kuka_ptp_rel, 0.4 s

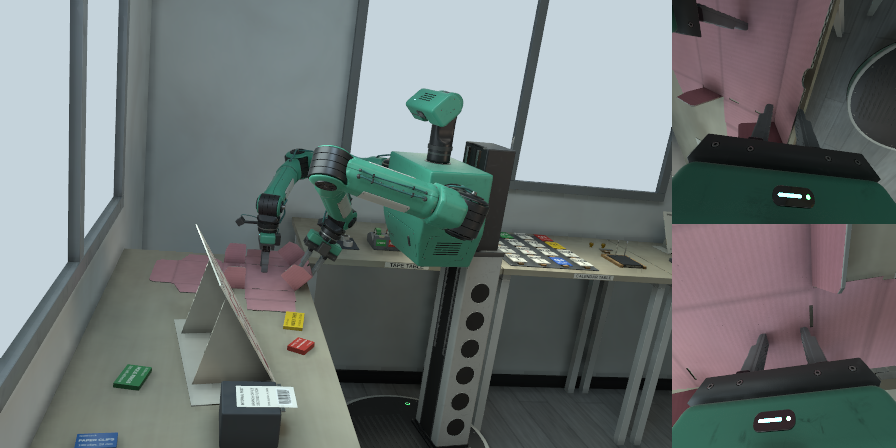R joints 84 49 -100 114 -100 78 -107, 512 -217 15, 0 0 -100, -12 -99 0, 48. L joints 106 -2 -118 122 63 -71 35, 408 -73 54, 45 -5 -89, -89 11 -45, 32. Torso joints 577. Base. Camera 942 1789 737, -30 -92 -26, -95 28 12

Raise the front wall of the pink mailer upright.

R: PTP_REL {A1 -0.04, A2 0.01, A3 -0.01, A4 0.00, A5 -0.03, A6 -0.05, A7 -0.01}
L: PTP_REL {A1 -1.86, A2 4.71, A3 3.50, A4 -8.84, A5 18.71, A6 4.70, A7 -20.21}
L: GRIP(16.3)
